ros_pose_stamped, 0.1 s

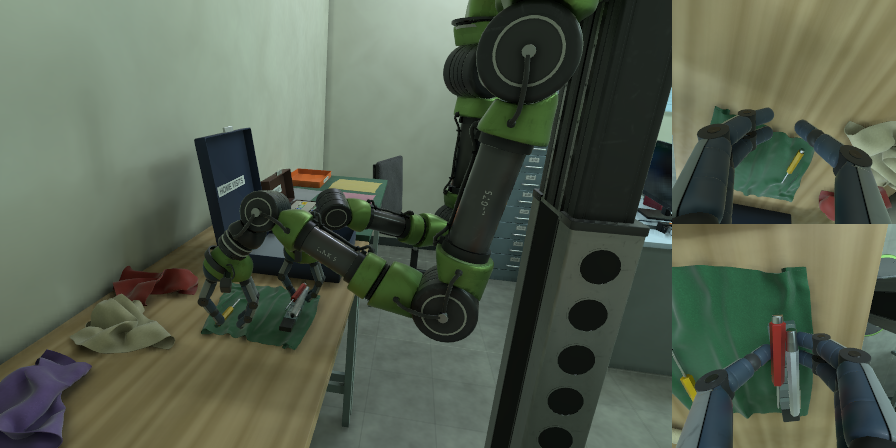R 447 -63 866, 0 0 -100, -100 0 0, 22, tips 0 -20 145, 12 19 147, -12 20 147. L 531 168 918, 2 -6 -100, 97 26 0, 23, tips 0 21 145, 12 -19 147, -12 -19 147. Base. Camera 219 847 1356, 15 -94 -31, -98 -18 5
right_pose: {position: {x: 0.4474, y: -0.0628, z: 0.8664}, orientation: {x: 0.708, y: -0.706, z: 0.000, w: 0.000}}
right_gripper: {position: 0.0225}
right_thumb: {thumb_x: 0.0000, thumb_y: -0.0200, thumb_z: 0.1448}
right_index: {index_x: 0.0115, index_y: 0.0195, index_z: 0.1465}
right_middle: {middle_x: -0.0115, middle_y: 0.0196, middle_z: 0.1467}
left_pose: {position: {x: 0.5307, y: 0.1678, z: 0.9175}, orientation: {x: 0.607, y: 0.794, z: -0.017, w: 0.024}}
left_gripper: {position: 0.0227}
left_thumb: {thumb_x: 0.0000, thumb_y: 0.0205, thumb_z: 0.1455}
left_index: {index_x: 0.0115, index_y: -0.0195, index_z: 0.1468}
left_middle: {middle_x: -0.0115, middle_y: -0.0191, middle_z: 0.1469}
base: {forward: 0.0000, left: 0.0000, turn_left: 0.000}

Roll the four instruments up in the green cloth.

right_pose: {position: {x: 0.4539, y: -0.0634, z: 0.8668}, orientation: {x: 0.708, y: -0.706, z: -0.001, w: 0.000}}
right_gripper: {position: 0.0076}
right_thumb: {thumb_x: 0.0000, thumb_y: -0.0032, thumb_z: 0.1384}
right_index: {index_x: 0.0115, index_y: 0.0064, index_z: 0.1421}
right_middle: {middle_x: -0.0115, middle_y: 0.0056, middle_z: 0.1407}
left_gripper: {position: 0.0231}
left_index: {index_x: 0.0115, index_y: -0.0192, index_z: 0.1467}
left_middle: {middle_x: -0.0115, middle_y: -0.0192, middle_z: 0.1468}
base: {forward: -0.0001, left: -0.0001, turn_left: 0.000}
